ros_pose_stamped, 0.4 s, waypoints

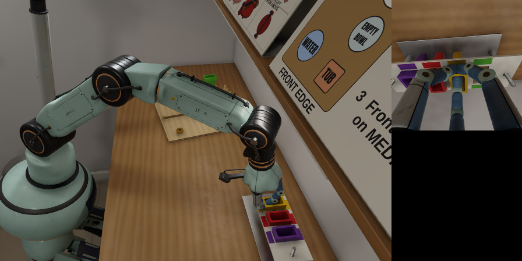R 559 -312 114, 16 -1 -99, 57 82 8, 3, tips 0 -8 146, 7 2 146, -11 8 147. Base. Camera 319 -798 756, 10 78 -62, 99 -13 0
pose: {position: {x: 0.5595, y: -0.3119, z: 0.1139}, orientation: {x: 0.302, y: 0.950, z: 0.020, w: 0.076}}
gripper: {position: 0.0031}
thumb: {thumb_x: 0.0000, thumb_y: -0.0077, thumb_z: 0.1465}
index: {index_x: 0.0071, index_y: 0.0023, index_z: 0.1459}
middle: {middle_x: -0.0111, middle_y: 0.0076, middle_z: 0.1471}
base: {forward: 0.0000, left: 0.0000, turn_left: 0.000}

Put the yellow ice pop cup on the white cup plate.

pose: {position: {x: 0.5595, y: -0.3119, z: 0.1119}, orientation: {x: 0.302, y: 0.950, z: 0.020, w: 0.077}}
gripper: {position: 0.0000}
thumb: {thumb_x: -0.0010, thumb_y: -0.0015, thumb_z: 0.1434}
index: {index_x: -0.0039, index_y: -0.0007, index_z: 0.1399}
middle: {middle_x: 0.0019, middle_y: -0.0014, middle_z: 0.1391}
base: {forward: -0.0001, left: -0.0002, turn_left: 0.000}
